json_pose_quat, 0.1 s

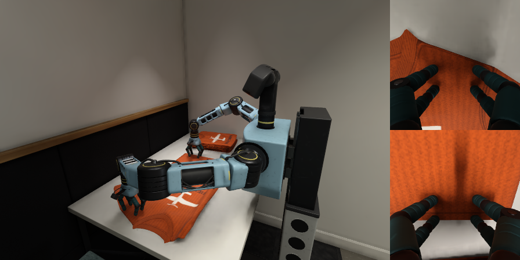R 545 -308 23, 0 0 -100, 100 0 0, 50, tips 18 -33 131, 19 34 131, -19 33 131, -19 -34 131. L 541 290 23, 0 0 -100, 100 0 0, 51, tips 18 34 131, 19 -33 131, -19 -34 131, -19 33 131. Base. Camera -46 777 606, 45 -84 -31, -88 -47 -3
{"right": {"position": [0.545, -0.308, 0.023], "rotation": [0.000, 0.707, 0.707, 0.001], "gripper": 0.050, "thumb": [0.018, -0.033, 0.131], "index": [0.019, 0.034, 0.131], "middle": [-0.019, 0.033, 0.131], "ring": [-0.019, -0.034, 0.131]}, "left": {"position": [0.541, 0.290, 0.023], "rotation": [0.002, 0.707, 0.707, 0.000], "gripper": 0.051, "thumb": [0.018, 0.034, 0.131], "index": [0.019, -0.033, 0.131], "middle": [-0.019, -0.034, 0.131], "ring": [-0.019, 0.033, 0.131]}, "base": [0.000, 0.000, 0.000]}

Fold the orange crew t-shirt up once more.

{"right": {"position": [0.545, -0.308, 0.022], "index": [0.019, 0.033, 0.131], "middle": [-0.019, 0.034, 0.131]}, "left": {"position": [0.541, 0.289, 0.022], "rotation": [0.001, 0.706, 0.708, -0.001], "gripper": 0.050, "thumb": [0.018, 0.033, 0.131], "index": [0.019, -0.034, 0.131], "middle": [-0.019, -0.033, 0.131]}}
